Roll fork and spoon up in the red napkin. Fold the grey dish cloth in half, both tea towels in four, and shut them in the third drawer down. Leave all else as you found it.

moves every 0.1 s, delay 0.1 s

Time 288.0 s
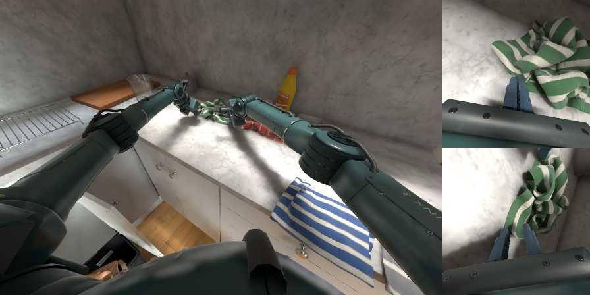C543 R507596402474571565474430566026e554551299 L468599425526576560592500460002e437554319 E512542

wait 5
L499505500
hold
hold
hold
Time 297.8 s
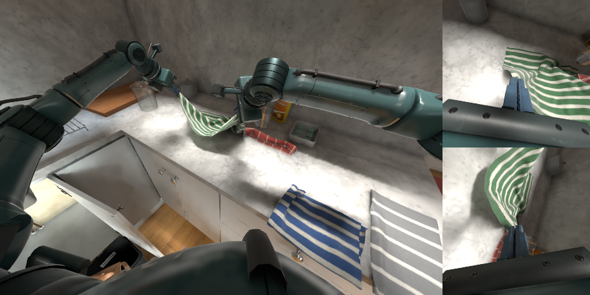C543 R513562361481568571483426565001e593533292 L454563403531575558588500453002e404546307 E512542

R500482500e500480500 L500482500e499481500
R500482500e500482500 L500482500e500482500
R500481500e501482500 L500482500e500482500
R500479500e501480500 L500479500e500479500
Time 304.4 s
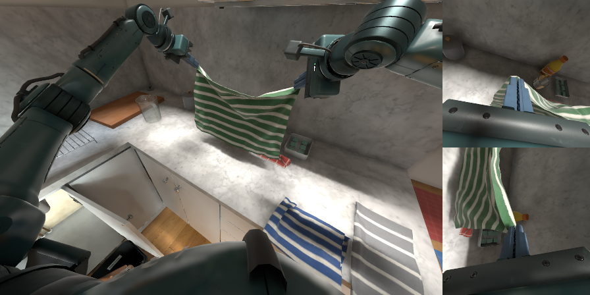C543 R556539358498557582499418557001e619527272 L479538410551561561583486445002e422536316 E512542

R520500503 L514501508
R518501502 L512502506
R516502502 L510503505
R512502502e505500493 L506504503
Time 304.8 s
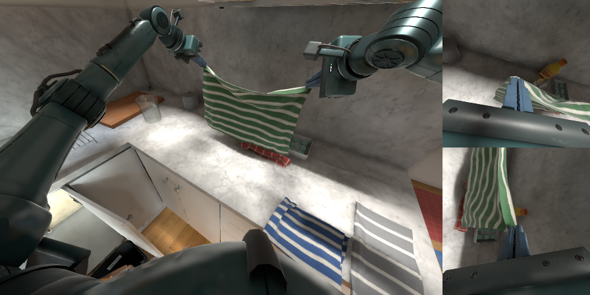C543 R564539359497557582499418557001e622528268 L484539413551561561583486445002e427536318 E512542

R510502501 L502506501500500499500
R506502500 L500510498
R502505499 L498513496499500499500
R500509498 L496517495498500499500
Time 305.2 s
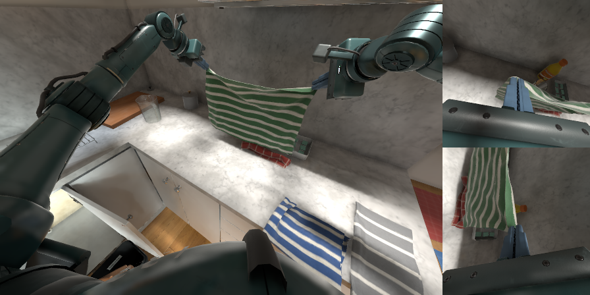C543 R568540360497557582499418557001e624529266 L486542414551561561583485445002e426538318 E512542

R498514497499500500500 L495519494498501499500
R496518495 L495520492e484510495
R495520493499500500500 L494518492498500499500
R494520491 L494517491497500499500
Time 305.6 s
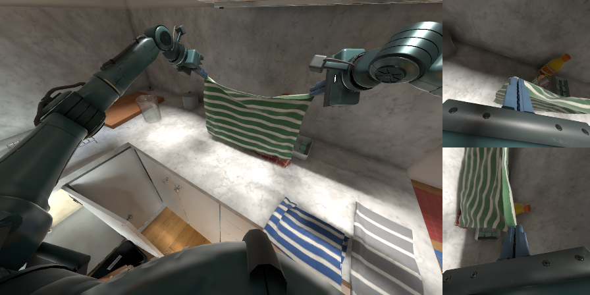C543 R568545358497558582498418558001e625531265 L484549411552561559582484445002e422542316 E512542

R494519491499500500500 L494515491497500498500
R494518491 L493514490497500498500
R493516491499500500500 L492514489497500498500
R492514489 L492513488497499498500
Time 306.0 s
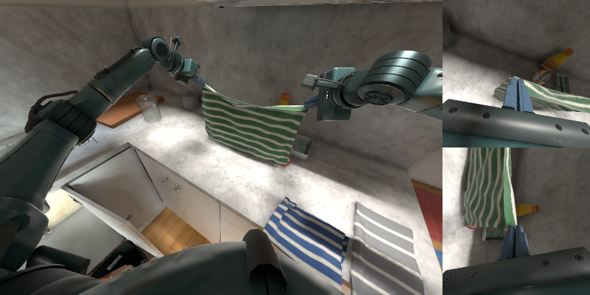C543 R565554354497559581498419559001e626535264 L481556407553563557582479447002e415546313 E512542

R491514488499500500500e501501499 L491513488497499498500
R491514487 L491513487497500498500
R491513487499500500500 L491513487497500498500
R491514487498500500500 L491514487496500498500
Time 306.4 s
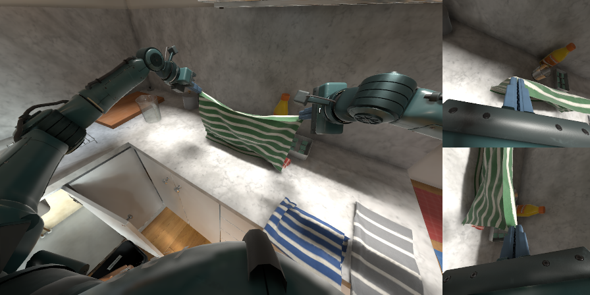C543 R562560350497559580498420559001e626536264 L478562402554563555582475448002e410549310 E512542

R490514487 L492514487496499498500
R490515486499500500500 L492515487497499498500
R491515487 L491514488497500498500
R491515487499500500500 L491514488497500498500
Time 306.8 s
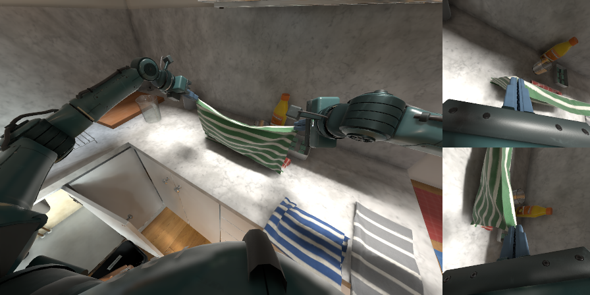C543 R558566344497561579498421561001e626538265 L474568396555564553582470451002e405552306 E512542

R491515488 L492515488497500498500
R491515488499501500500 L492515488497499498500
R492515488 L492515488497499498500
R492515487499500500500 L492515488496499498500
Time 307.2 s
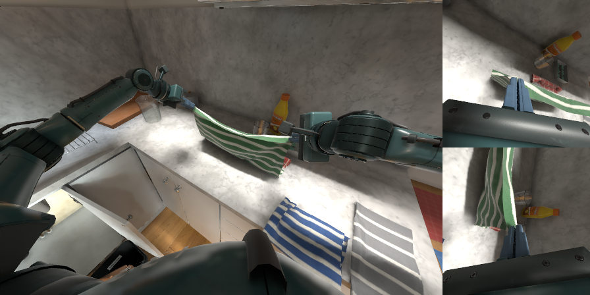C543 R554572338498562579498421562001e625541266 L471574391557565550581466452002e400555302 E512542

R491516487 L492515488496499498500
R491516488499500500500 L492515488497500498500
R491515488 L491515489497500497500
R492515488499500500500 L492514489497499497500
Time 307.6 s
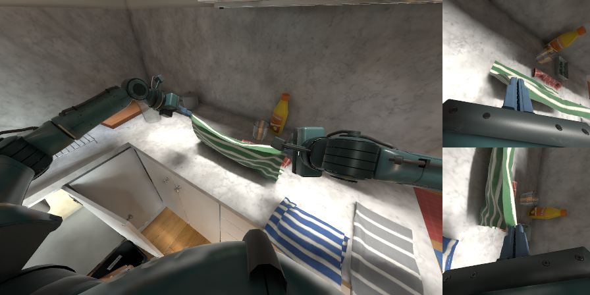C543 R550579332498563578498422563001e624545268 L467581385559565548580460455002e394557296 E512542

R491516488e496505505 L492515488497499498500
R492516488499500500500 L492515488497499498500
R492515488 L492515488497500498500
R491515488499500500500 L492514489497500498500
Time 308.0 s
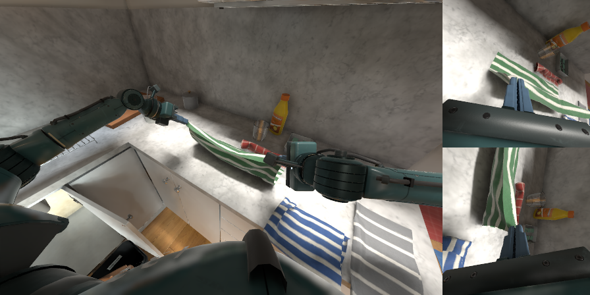C543 R547585328498563577498423563001e622547269 L464587381560565546580456458002e391558292 E512542

R492515488 L492515489496499498500
R492515488499500500500 L492515489496499498500
R492516488 L493515488496499498500
R492515489499500500500 L492515488496499498500
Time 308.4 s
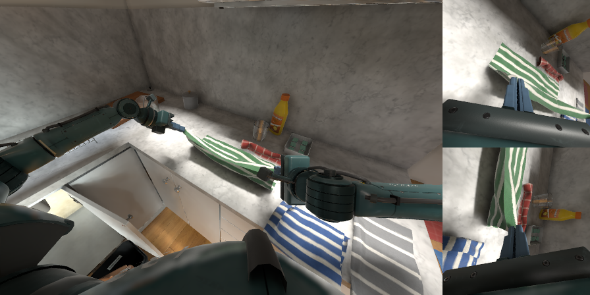C543 R543592322498564577498423564001e619553272 L460594375562566543578451461002e387559287 E512542

R492515489498500500500 L492515489496499497500
R492515489 L492514489496500497500
R492515489 L493514489495500498500
R492515489499500500500 L493514489495499498500
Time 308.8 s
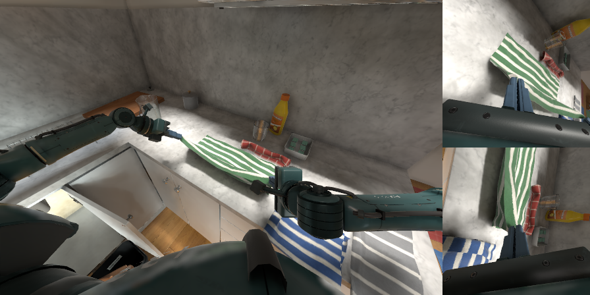C543 R541598317498566575498425566001e617557273 L457599371564566540577447465002e385560284 E512542

R492515489 L493514490496499498500
R493515489499500500500 L492514489496499498500
R492514489499500500500 L493513489496499498500
R493514489e491509505 L493513490496499498500
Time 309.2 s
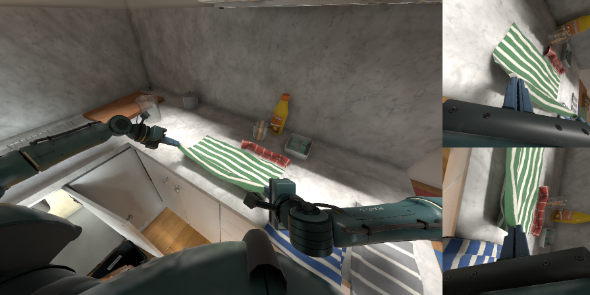C543 R537604313498566575498425566001e614562275 L454605366565566537576442469002e383560280 E512542

R492514489499500500500 L493514490496500498500
R493514489498501500500 L492514490496500498500
R493513489 L493513490496499498500
R493513490499500500500 L493513490496499498500
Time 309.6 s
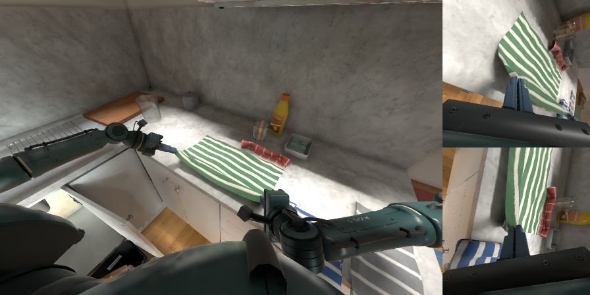C543 R534610308498568574498426568001e610566276 L451611362567566533574439473002e382560277 E512542

R492513490 L493513489496499498500
R493513490 L493512490496500499500
R493513490499500500500 L493512490496500499500
R493513489 L493512490495499498500
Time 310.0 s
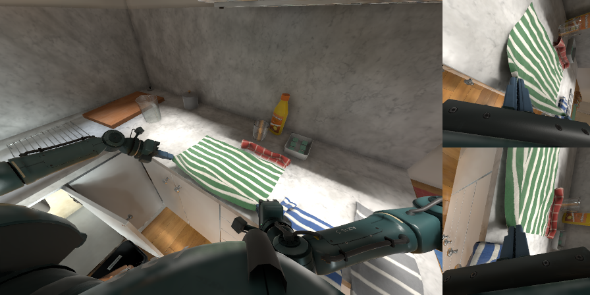C543 R531616303498568573498427568001e606572277 L449616358568566530573435477002e380560275 E512542

R493512490 L492513490495499498500e498498497
R493513489 L492512490495500498500e498497497
R493513490499500500500 L493512490496500498500
R492513489 L493512489496499499500
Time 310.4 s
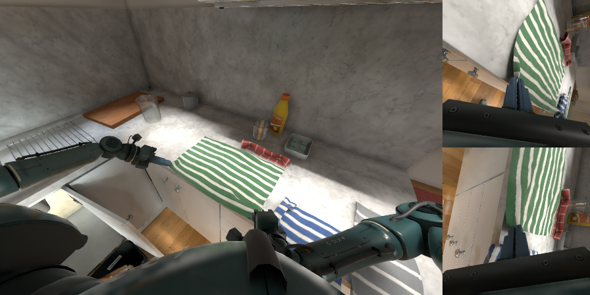C543 R528621299498569573498427569001e603577277 L445621353570566527571432483002e379559273 E512542

R493511490 L494511490496499499500
R496507494 L496507494
hold
hold
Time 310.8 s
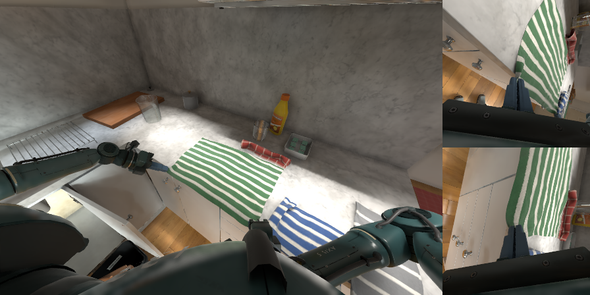C543 R526626295498569572498428569001e599581276 L443626349571566524570430487002e379559272 E512542

hold
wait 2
R500500499499500501500 L499500498
R499500499498500501500 L498500495
R499500499497500500500 L496500493
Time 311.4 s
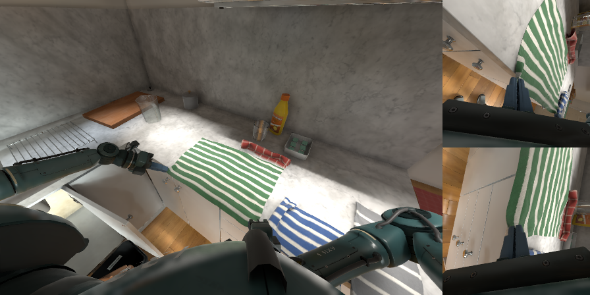C543 R526626295497570572498428570001e600581276 L443626349571566524570430487002e378559271 E512542

R499500499497500500500 L495500492
R499500498496501500500 L494500491
R499500498496501500500 L494500490
R498500497495500500500 L493500488499500500500
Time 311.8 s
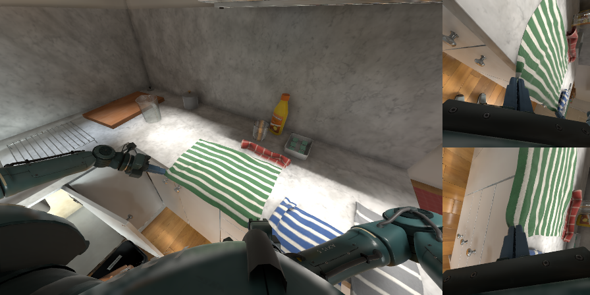C543 R525626294498573568498432573001e599581276 L441626345571566524570430487002e377556269 E512542

R498500497495500500500 L492500487
R498500498495500500500 L493500488
R499501498496500500500 L493501489
R499500498496500500500 L494500490
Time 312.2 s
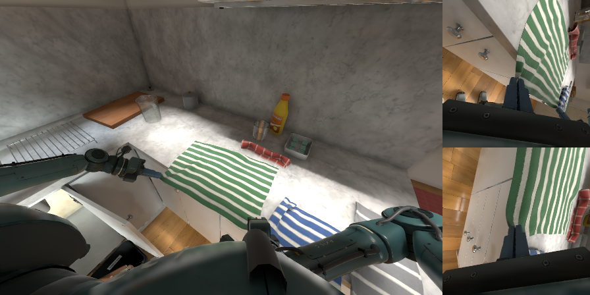C543 R525626293498577563498437577001e599581276 L438626341571566523570430487002e375553266 E512542

R499500498496500500500 L495500492
L496500493
R499500500498500500500e499497503 L497501494
L498500497
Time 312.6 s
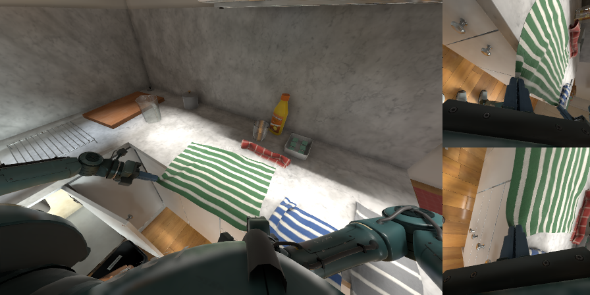C543 R524626292498580559498441580001e599581277 L436626337571566523570430487002e374549264 E512542

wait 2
L500500500
hold
R501499500 L501499501
R503493503501500500500 L502492504502500500500
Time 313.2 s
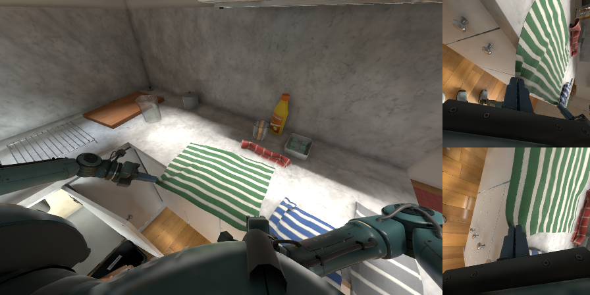C543 R524626292498581558498441581001e599580277 L435626336571566523570430487002e374549264 E512542

R505487507503500500500 L505485507503500501500
R506484509504500500500 L506481509504501501500
R507484509504500500500 L506481510505501501500
R507484510504501500500 L506481510505500502500
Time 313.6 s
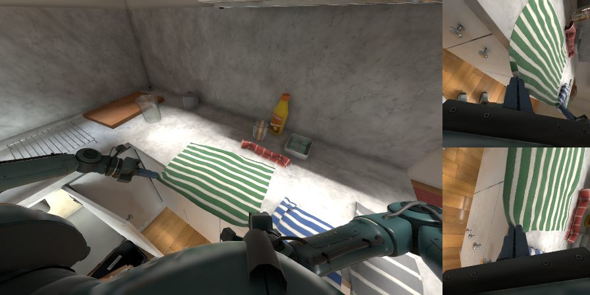C543 R526621295498579561498439579001e601578278 L437621339570566525571431484002e374547264 E512542

R506483510504501500500 L507481511504500502500
R506483509504500500500 L507481511504501501500
R507483509504500500500 L507481511504501501500
R507483510504500500500 L508481511505500501500
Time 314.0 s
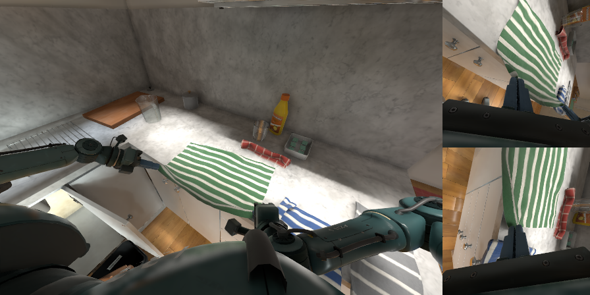C543 R528614299498575566498434575001e603574278 L440613343569566529572434479002e374546264 E512542

R507483510504500500500 L508481511505500502500
R507483510503500500500e508486501 L508481512504501502500
R507483510502500500500e508485501 L508481512504501502500
R507483511502500500500 L508481513504501502500
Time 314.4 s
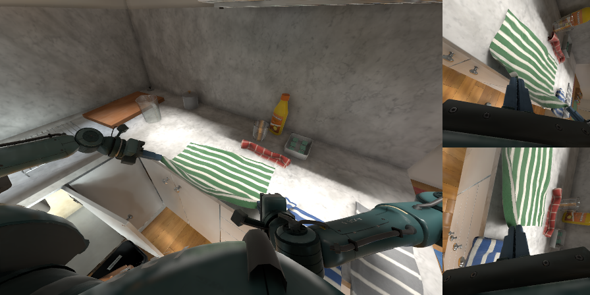C543 R531607303498572570498430572001e607569278 L443604348567566533574438474002e374547265 E512542

R507482511502500500500 L509480513505501502500
R508482512502500500500 L509480514505501502500
R508482512502500500500 L510480514505501502500
R508482512502500500500 L510481515504500502500
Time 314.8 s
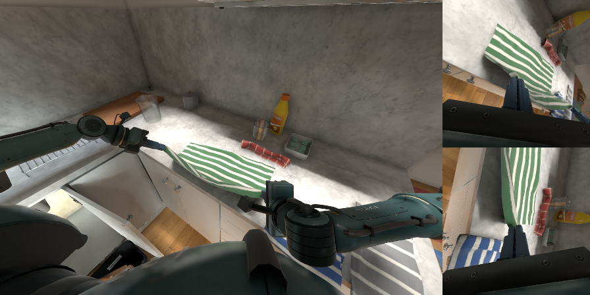C543 R535598309498569572498428569001e611561277 L447595355565566537576443468002e376550269 E512542

R508481512502500500500 L510480515505500503500
R508481511503500500500 L511480515505501503500
R509481511503500500500 L511480515505501502500
R509480512 L511480516505501502500
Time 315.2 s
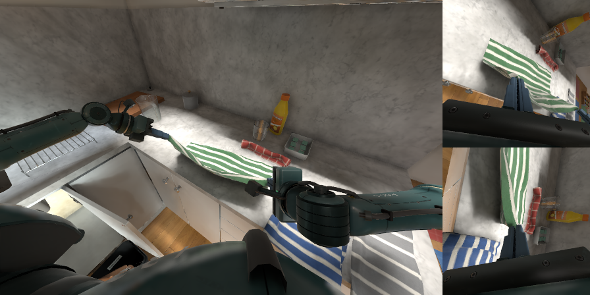C543 R538591313498567574498426567001e614557276 L451588360563566540577447465002e378552273 E512542

R509481512502500500500 L511480517505501503500e510503518
R509481513503501500500 L511481517505501503500
R509482513 L511481516504501502500
R509481513502500500500 L511481517504501502500
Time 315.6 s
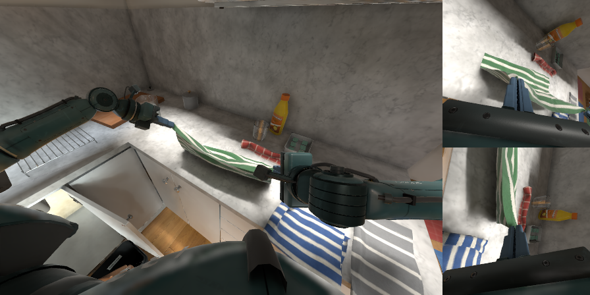C543 R541583318498565576498424565001e618552274 L455579367561566544579453460002e382555280 E512542

R510481513 L512480518504500502500
R510481513502500500500e508486493 L512480517504500502500
R510481513 L512481517504501503500
R509481513502500500500 L512481518504501503500
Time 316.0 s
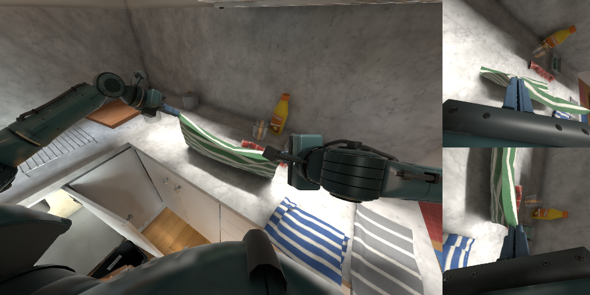C543 R545575324498563577498423563001e621547271 L460571375560565547580458457002e387556288 E512542

R509481514 L512482518504500502500
R510482514 L512482518504500502500
R510482514502500500500 L512482518504501502500
R510483513 L512483518504501503500
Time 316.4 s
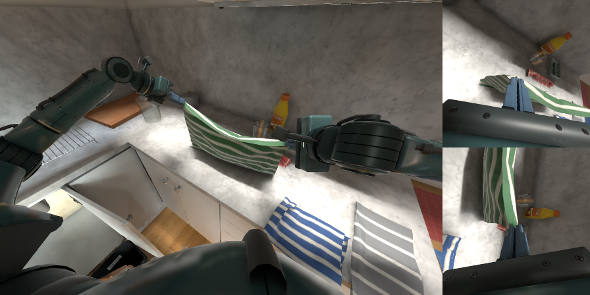C543 R549567330498562578498421562001e623543269 L465563382558565550581463454002e394555297 E512542

R509483513 L513485518504500503500
R510484513501500500500 L513485518504500502500
R510485514502500500500 L512487518504501502500
R510485514 L512488518504501502500
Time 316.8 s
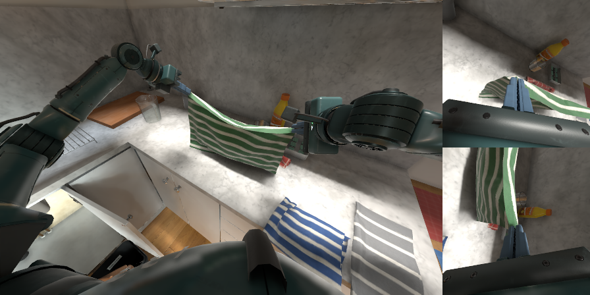C543 R553560336498561579498421561001e624540267 L470556390556564553582469452002e402553304 E512542

R509486513501500500500 L512489518503500502500
R509487513 L512490518503500503500
R510488514501500500500 L512491518504500503500
R510489514502500500500 L512491518504500503500
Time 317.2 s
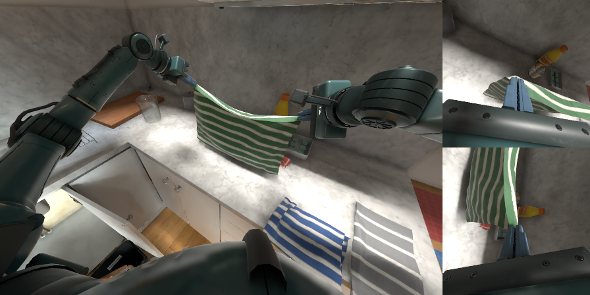C543 R557554342498559580498420559001e625538266 L475552398554563555582474449002e410550310 E512542

R510489514 L512491518504500502500
R510489514 L512492518503501502500
R509490514 L512492518503501503500
R510491514 L512493518504500503500
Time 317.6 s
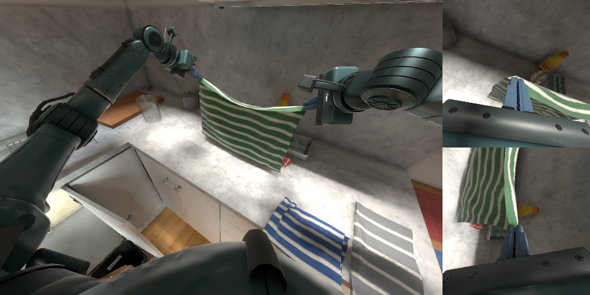C543 R561549348498558581498419558001e625537266 L480548406553562558582479447002e419546315 E512542

R510491514 L512493518504500502500
R510491514501500501500e500494499 L512494517503500502500
R510492514e500494499 L512494518503500503500e523486506
R511492514e499497501 L512495518504500503500e524485506
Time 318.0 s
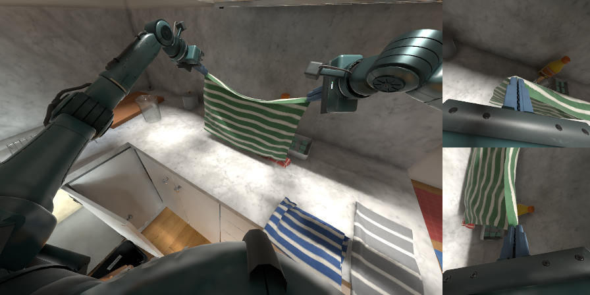C543 R565546354497558581499419558001e625535266 L485545414551562560583484446002e429542318 E512542

R510493513501500500500 L512495517503500502500
R506496508 L508498510502500501500
L503498504
hold
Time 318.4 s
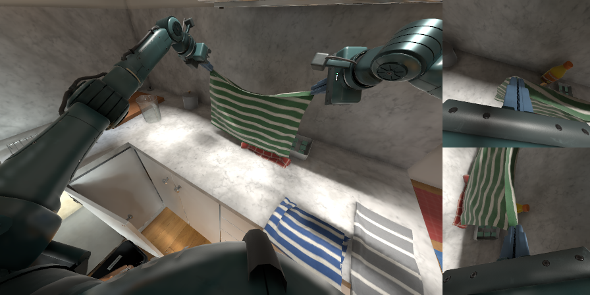C543 R569543360497557582499418557001e624535267 L490544420549561562583489445002e438537320 E512542

hold
hold
hold
hold
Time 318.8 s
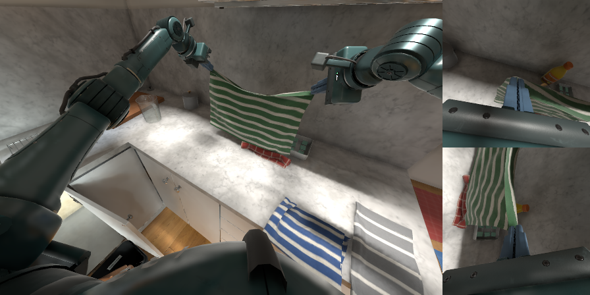C543 R569543360497557582499418557001e624535267 L490544421549561563583489445002e438536320 E512542

hold
hold
hold
hold
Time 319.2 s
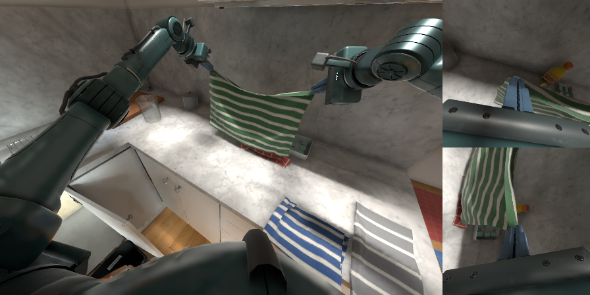C543 R569543360497557582499418557001e624535267 L490544421549561563583489445002e438537320 E512542

hold
hold
hold
hold
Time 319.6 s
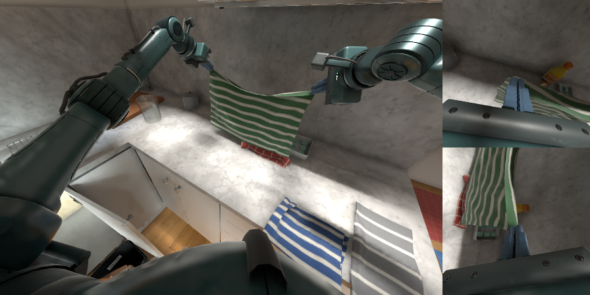C543 R569543360497557582499418557001e624535267 L490544421549561563583489445002e438537320 E512542

hold
hold
hold
hold
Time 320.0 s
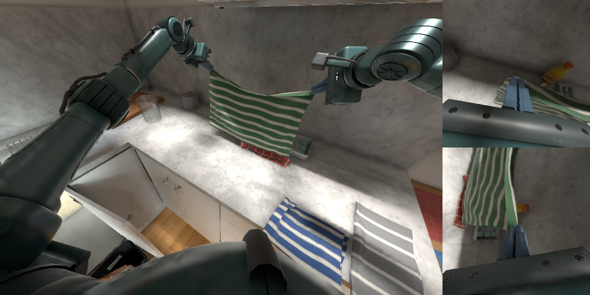C543 R569543360497557582499418557001e624535267 L490544421549561563583489445002e438537320 E512542

hold
hold
hold
hold
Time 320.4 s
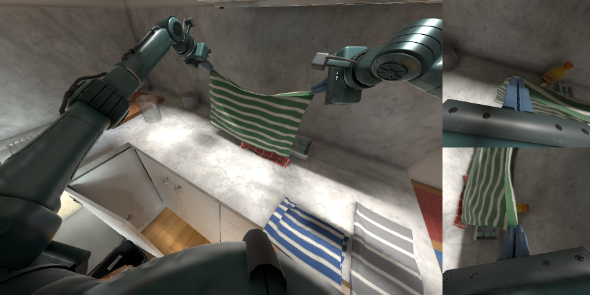C543 R569543360497557582499418557001e624535267 L490544421549561563583489445002e438537320 E512542

hold
hold
hold
R497508497499501500500 L501499499
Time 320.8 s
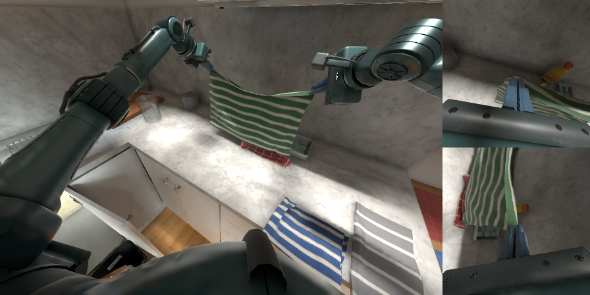C543 R569543360497557582499418557001e624535267 L490544421549561563583489445002e438537320 E512542

R495517493 L502499498
R493521490499500499500 L503499498500501501500
R493519489499500499500
R492518488 L502500498499500500500
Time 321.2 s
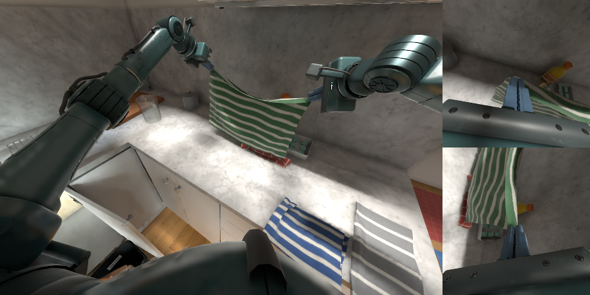C543 R567549357498558581499419558001e625537266 L491544420549561562583490445002e438536320 E512542

R491517487499500500500 L501501496
R489515486 L498504493498500499500
R489514485499500500500 L496506490498500498500
R488514484 L494508488498500498500
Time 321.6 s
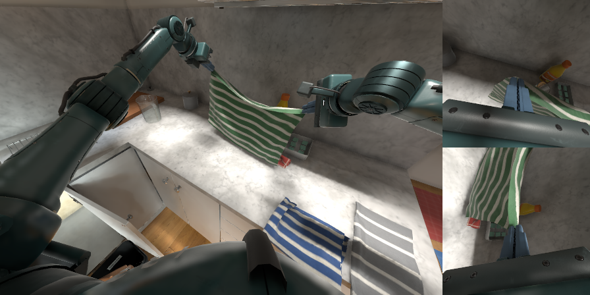C543 R563556351498559581498419559001e625540266 L491544418549562561583488445002e437537320 E512542

R488514484499500500500 L493508487498501499500
R488516483498500500500 L493510486497501499500
R488516484 L493510486497500498500
R489517484499500500500 L492512486497499497500
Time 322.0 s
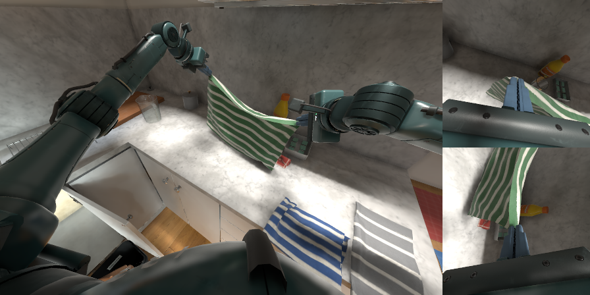C543 R559562344499560580498420560001e625542266 L488548413551563559582484445002e429542318 E512542

R489518484499500500500 L491513486497499497500
R488519483498500500500 L491514485496499497500
R488519484 L491515484496499497500
R489519484499500500500 L490517483496500497500
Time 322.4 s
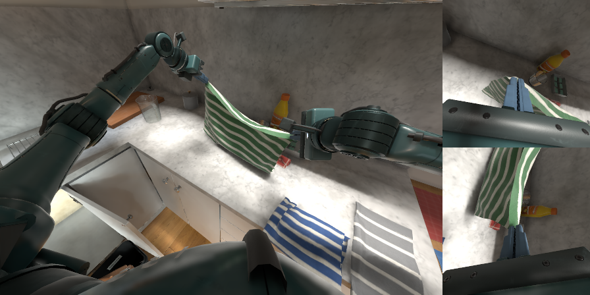C543 R554570337498562579498421562001e624545267 L485553406553563557582478448002e421548315 E512542

R489519484499500500500e497506504 L489517483496500497500e479511489
R488519484498500500500 L488517483495499497500e479508489
R488520484 L488518483495499497500
R489521484498500500500 L488520483495499497500
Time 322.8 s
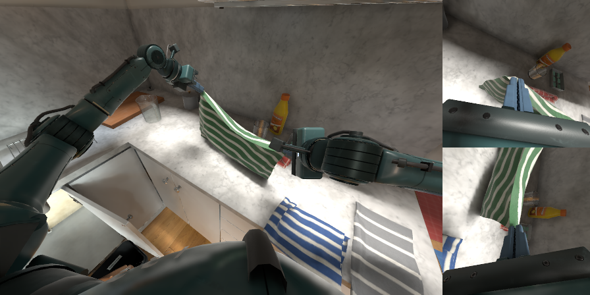C543 R549577330498563577498422563001e623548268 L480560399555564554582472450002e412553311 E512542

R489521484498500500500 L488520483495499497500
R489521484498500500500 L488520483494499496500
R489521484 L487520483494499496500
R489521484498500500500 L487521482494499497500
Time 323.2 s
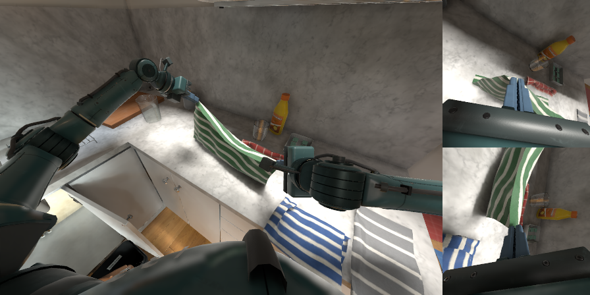C543 R545586323498565576498424565001e620554271 L475568392557565550581464454002e405557305 E512542

R490520485498500500500 L487521482494499497500
R490519486498500500500 L487521483494499497500
R491518488 L487521484495499497500
R491517489498500500500 L487521484495499497500
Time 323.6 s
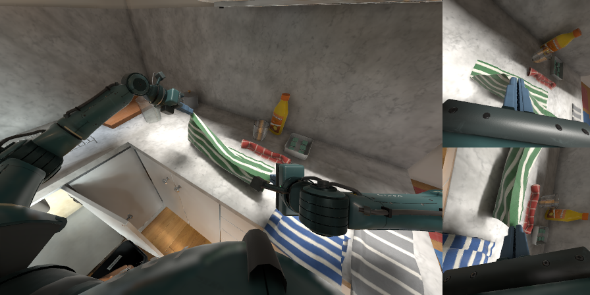C543 R540595316499567574498426567001e617560273 L470577384560566545580456459002e398561298 E512542

R492516489 L488521484494499497500
R493515489e493508503 L488521485494499497500
R493515489499500500500 L487522486495499497500
R493514490498500500500 L487521486495499497500
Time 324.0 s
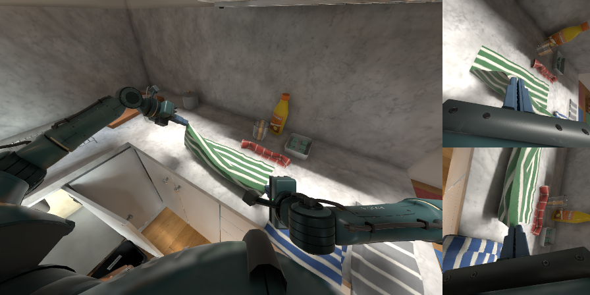C543 R537602312499568573498427568001e613565274 L464586377562567541579450464002e392563291 E512542

R493514491 L488521486495500497500
R494513491499500500500 L488520486495499497500
R494513491 L488521486495499498500
R495512491499500500500 L488520486495499498500
